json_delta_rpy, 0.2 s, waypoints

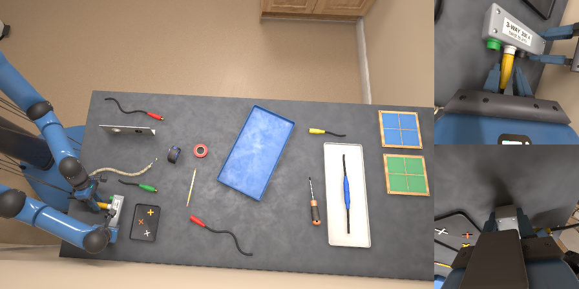R 638 -226 29, -20 18 -96, -97 -15 17, 44. L 552 -154 41, 35 -43 -84, 22 -83 51, 30. Base. Camera 1072 -122 1297, -10 28 -95, 95 31 -1

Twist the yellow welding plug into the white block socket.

{"right": {"position": {"x": 0.0, "y": -0.2, "z": -0.4}, "rotation": {"roll": 0.1, "pitch": 0.0, "yaw": 0.3}, "grip": 0.36}, "left": {"position": {"x": -1.4, "y": 1.9, "z": -1.9}, "rotation": {"roll": -26.4, "pitch": -2.6, "yaw": 5.8}}}
